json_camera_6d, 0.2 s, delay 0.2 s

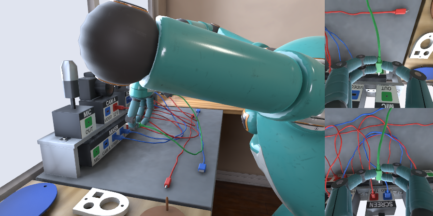R 22 -47 876, -17 94 31, -28 26 -93, 7, tips 0 -13 129, 12 12 130, -12 12 131. L -67 51 641, -15 93 35, -32 29 -90, 7, tips 0 13 129, 12 -12 130, -12 -11 130. Base. Camera 346, -1 -96 -27
{"right": {"position": [0.022, -0.047, 0.876], "rotation": [0.947, 0.241, -0.214, -0.276, 0.261, -0.925], "gripper": 0.007, "thumb": [0.000, -0.013, 0.129], "index": [0.012, 0.012, 0.130], "middle": [-0.012, 0.012, 0.131]}, "left": {"position": [-0.067, 0.051, 0.641], "rotation": [0.937, 0.244, -0.250, -0.316, 0.290, -0.903], "gripper": 0.007, "thumb": [0.000, 0.013, 0.129], "index": [0.012, -0.012, 0.130], "middle": [-0.012, -0.011, 0.130]}, "base": [0.000, 0.000, 0.000]}

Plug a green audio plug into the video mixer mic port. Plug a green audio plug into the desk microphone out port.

{"right": {"position": [0.012, -0.047, 0.877], "rotation": [0.948, 0.239, -0.208, -0.269, 0.261, -0.927], "gripper": 0.000, "thumb": [0.000, 0.008, 0.114], "index": [0.012, -0.006, 0.118], "middle": [-0.012, -0.007, 0.120]}, "left": {"position": [-0.113, 0.105, 0.667], "rotation": [0.939, 0.245, -0.242, -0.310, 0.290, -0.905], "gripper": 0.000, "thumb": [0.000, -0.007, 0.115], "index": [0.012, 0.007, 0.116], "middle": [-0.012, 0.007, 0.120]}, "base": [0.000, 0.000, 0.000]}
